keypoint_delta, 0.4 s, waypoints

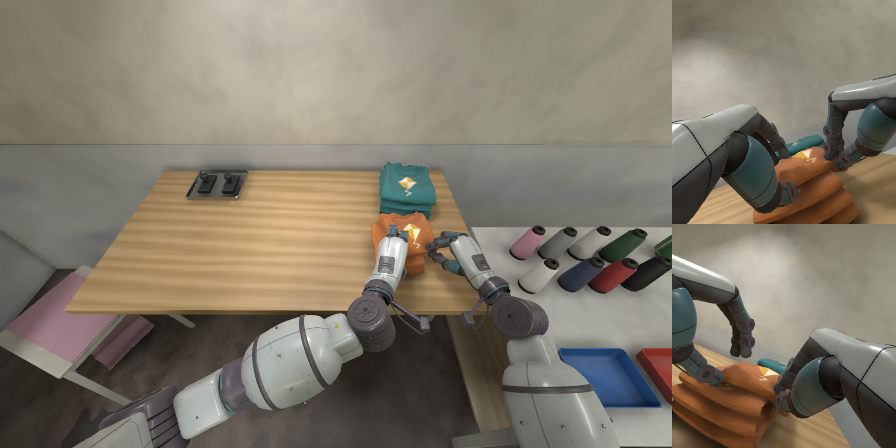R 273 589 435, -34 68 65, -6 -71 71, 0, tips 21 47 155, 30 65 156, 5 64 155. L 173 572 419, 35 67 66, -5 71 -70, 38, tips 21 -29 153, 30 -87 154, 6 -87 155. Base. Head 0 48. Camera 672, 0 74 67, 100 0 0

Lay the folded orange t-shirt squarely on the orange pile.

R500498500t504534486i498477490m501489495 L500500500500503497500497503t500500500 B500500500
